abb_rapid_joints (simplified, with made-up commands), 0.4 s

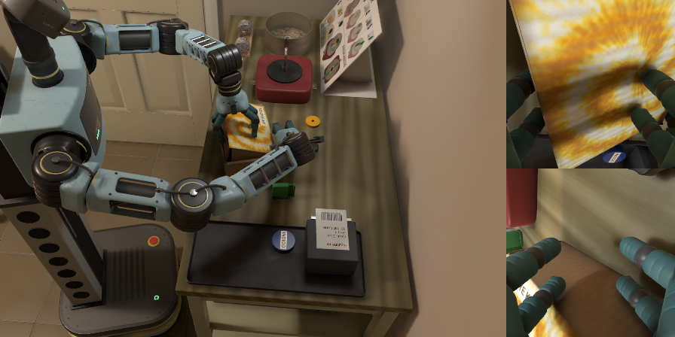R joints 77 22 -83 55 -57 61 -74, 608 -6 59, 3 74 -67, 7 -67 -74, 44, tips 18 -30 131, 19 30 131, -19 30 131, -19 -30 131. L joints 74 18 -65 95 -105 99 69, 476 -6 118, 9 -19 -98, 100 -1 9, 76, tips 18 48 131, 19 -44 131, -19 -44 131, -19 44 131. Torso joints 645. Base. Camera 361 -872 1040, 11 62 -78, 98 -18 0
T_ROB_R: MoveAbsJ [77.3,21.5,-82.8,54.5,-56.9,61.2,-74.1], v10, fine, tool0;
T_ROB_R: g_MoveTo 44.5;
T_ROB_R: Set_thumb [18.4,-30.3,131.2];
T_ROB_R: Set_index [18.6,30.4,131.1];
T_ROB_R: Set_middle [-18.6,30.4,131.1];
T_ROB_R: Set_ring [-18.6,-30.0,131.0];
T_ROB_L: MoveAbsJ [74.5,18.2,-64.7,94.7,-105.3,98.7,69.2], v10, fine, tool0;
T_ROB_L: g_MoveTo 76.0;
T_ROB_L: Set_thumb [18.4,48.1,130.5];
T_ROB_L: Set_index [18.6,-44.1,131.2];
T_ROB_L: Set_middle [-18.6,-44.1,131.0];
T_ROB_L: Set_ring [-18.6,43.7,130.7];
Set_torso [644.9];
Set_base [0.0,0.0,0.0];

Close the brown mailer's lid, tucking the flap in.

T_ROB_R: MoveAbsJ [86.4,21.3,-101.4,54.6,-38.1,55.5,-80.1], v200, fine, tool0;
T_ROB_R: g_MoveTo 45.0;
T_ROB_R: Set_thumb [18.4,-31.0,130.7];
T_ROB_R: Set_index [18.6,31.3,130.7];
T_ROB_R: Set_middle [-18.6,30.9,130.8];
T_ROB_R: Set_ring [-18.6,-30.2,130.6];
T_ROB_L: MoveAbsJ [74.6,17.0,-65.5,93.2,-104.2,100.4,69.4], v20, fine, tool0;
T_ROB_L: g_MoveTo 59.6;
T_ROB_L: Set_thumb [18.4,38.2,131.5];
T_ROB_L: Set_index [18.6,-34.5,131.2];
T_ROB_L: Set_middle [-18.6,-32.5,131.0];
T_ROB_L: Set_ring [-18.6,30.9,130.8];
Set_base [-0.1,0.1,0.0];
